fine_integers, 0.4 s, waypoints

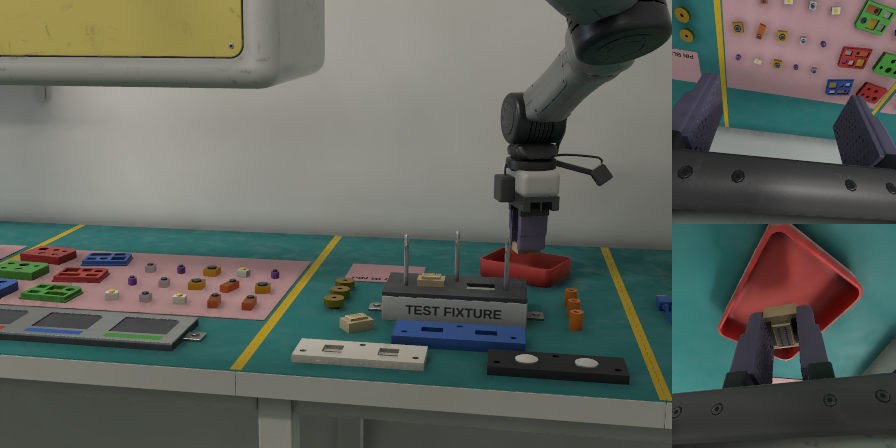R 644 -335 57, 0 0 -100, -94 -33 0, 23. L 448 107 295, 0 0 -100, 0 100 0, 94. Base. Camera -658 -294 369, 96 18 -22, 18 -98 0
64406,-33459,5693,-25577,18202,-43,2264,44795,10657,29517,5,-31415,-1,9400,0,0,0

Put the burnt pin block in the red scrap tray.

64498,-33446,4407,-25578,18211,-32,0,44766,10643,29499,7,-31413,0,9400,-1,-4,-1
